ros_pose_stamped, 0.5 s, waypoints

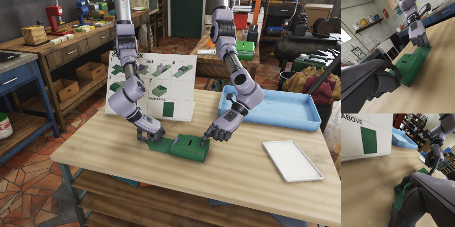R 446 -190 860, -1 -3 -100, 16 99 -3, 22, tips 17 19 110, 23 69 109, 5 43 74, -11 40 66, -27 37 60. L 558 42 896, 1 -20 -98, -41 89 -18, 0, tips 33 -79 95, 26 -110 121, 5 -40 64, -11 -38 59, -27 -36 55. Base. Camera 1217 -286 1467, -83 19 -53, 23 97 -1
right_pose: {position: {x: 0.4463, y: -0.1905, z: 0.8595}, orientation: {x: -0.079, y: -0.997, z: 0.017, w: 0.005}}
right_gripper: {position: 0.0224}
right_thumb: {thumb_x: 0.0168, thumb_y: 0.0189, thumb_z: 0.1100}
right_index: {index_x: 0.0229, index_y: 0.0692, index_z: 0.1088}
right_middle: {middle_x: 0.0050, middle_y: 0.0435, middle_z: 0.0743}
right_ring: {ring_x: -0.0113, ring_y: 0.0402, ring_z: 0.0659}
right_little: {little_x: -0.0270, little_y: 0.0375, little_z: 0.0596}
left_pose: {position: {x: 0.5581, y: 0.0424, z: 0.8963}, orientation: {x: 0.208, y: -0.973, z: 0.098, w: 0.013}}
left_gripper: {position: 0.0000}
left_thumb: {thumb_x: 0.0331, thumb_y: -0.0786, thumb_z: 0.0946}
left_index: {index_x: 0.0265, index_y: -0.1101, index_z: 0.1212}
left_middle: {middle_x: 0.0050, middle_y: -0.0400, middle_z: 0.0637}
left_ring: {ring_x: -0.0112, ring_y: -0.0375, ring_z: 0.0587}
left_little: {little_x: -0.0268, little_y: -0.0361, little_z: 0.0547}
base: {forward: 0.0000, left: 0.0000, turn_left: 0.000}

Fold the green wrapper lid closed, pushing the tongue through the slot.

right_pose: {position: {x: 0.4503, y: -0.1842, z: 0.8667}, orientation: {x: -0.077, y: -0.995, z: 0.069, w: 0.006}}
right_gripper: {position: 0.0083}
right_thumb: {thumb_x: 0.0125, thumb_y: 0.0250, thumb_z: 0.1081}
right_index: {index_x: 0.0229, index_y: 0.0713, index_z: 0.1099}
right_middle: {middle_x: 0.0050, middle_y: 0.0435, middle_z: 0.0744}
right_ring: {ring_x: -0.0113, ring_y: 0.0402, ring_z: 0.0660}
right_little: {little_x: -0.0270, little_y: 0.0375, little_z: 0.0597}
left_pose: {position: {x: 0.5548, y: 0.0451, z: 0.8898}, orientation: {x: 0.209, y: -0.974, z: 0.081, w: 0.016}}
left_thumb: {thumb_x: 0.0337, thumb_y: -0.0790, thumb_z: 0.0949}
left_index: {index_x: 0.0255, index_y: -0.1001, index_z: 0.1243}
left_middle: {middle_x: 0.0050, middle_y: -0.0400, middle_z: 0.0636}
left_ring: {ring_x: -0.0110, ring_y: -0.0376, ring_z: 0.0586}
left_little: {little_x: -0.0268, little_y: -0.0362, little_z: 0.0546}
base: {forward: 0.0001, left: 0.0001, turn_left: 0.000}
